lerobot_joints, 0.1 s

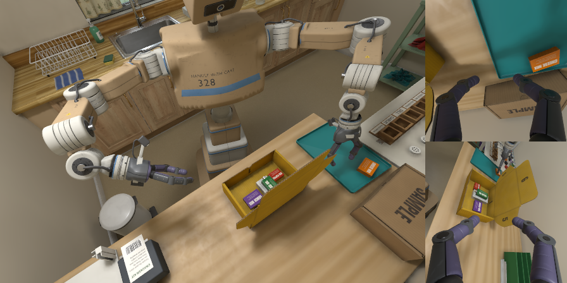R joints 105 40 -90 58 -64 55 90, 525 -198 1144, 11 86 -50, 73 28 63, 56, tips 0 -37 146, 0 36 147. L joints 107 46 -108 95 -70 -7 53, 504 357 954, 36 4 -93, -10 100 1, 58, tips 0 37 146, 0 -37 146. Torso joints 497. Base. Camera 783 -116 1609, -60 3 -80, 19 97 -12
{"right_j1.pos": 105.5, "right_j2.pos": 39.6, "right_j3.pos": -89.8, "right_j4.pos": 57.7, "right_j5.pos": -64.4, "right_j6.pos": 55.0, "right_j7.pos": 90.3, "right_grip.pos": 44, "right_thumb_x.pos": 0.0, "right_thumb_y.pos": -36.7, "right_thumb_z.pos": 146.2, "right_index_x.pos": 0.0, "right_index_y.pos": 35.7, "right_index_z.pos": 146.5, "left_j1.pos": 107.3, "left_j2.pos": 46.3, "left_j3.pos": -108.0, "left_j4.pos": 94.9, "left_j5.pos": -70.5, "left_j6.pos": -7.0, "left_j7.pos": 53.3, "left_grip.pos": 46, "left_thumb_x.pos": 0.0, "left_thumb_y.pos": 37.4, "left_thumb_z.pos": 146.0, "left_index_x.pos": 0.0, "left_index_y.pos": -36.8, "left_index_z.pos": 146.4, "t1.pos": 497.4, "forward.pos": 0.0, "left.pos": 0.0, "turn_left.pos": 0.0}

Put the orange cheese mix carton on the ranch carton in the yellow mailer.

{"right_j1.pos": 105.4, "right_j2.pos": 39.6, "right_j3.pos": -89.7, "right_j4.pos": 57.7, "right_j5.pos": -64.3, "right_j6.pos": 54.9, "right_j7.pos": 90.3, "right_grip.pos": 45, "right_thumb_x.pos": 0.0, "right_thumb_y.pos": -37.3, "right_thumb_z.pos": 145.7, "right_index_x.pos": 0.0, "right_index_y.pos": 36.0, "right_index_z.pos": 146.6, "left_j1.pos": 106.4, "left_j2.pos": 50.4, "left_j3.pos": -110.8, "left_j4.pos": 91.4, "left_j5.pos": -68.2, "left_j6.pos": -11.9, "left_j7.pos": 57.2, "left_grip.pos": 46, "left_thumb_x.pos": 0.0, "left_thumb_y.pos": 37.8, "left_thumb_z.pos": 146.0, "left_index_x.pos": 0.0, "left_index_y.pos": -37.1, "left_index_z.pos": 146.4, "t1.pos": 498.1, "forward.pos": 0.0, "left.pos": 0.1, "turn_left.pos": 0.0}
